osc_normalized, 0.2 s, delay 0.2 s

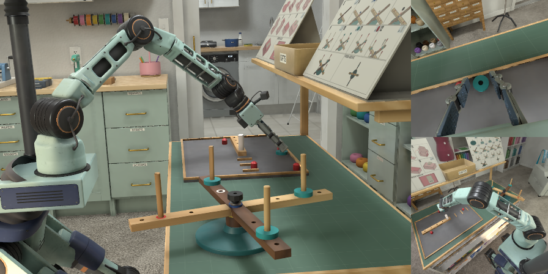R 708 303 791, 67 -2 -74, -3 -100 -1, 52. Base. Camera 336 -1324 1204, 7 97 -22, 100 -8 -4

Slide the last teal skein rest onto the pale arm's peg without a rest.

[0.001, 0.003, -0.013, 0.000, 0.000, 0.000, 0.25, 0.000, 0.000, 0.000]
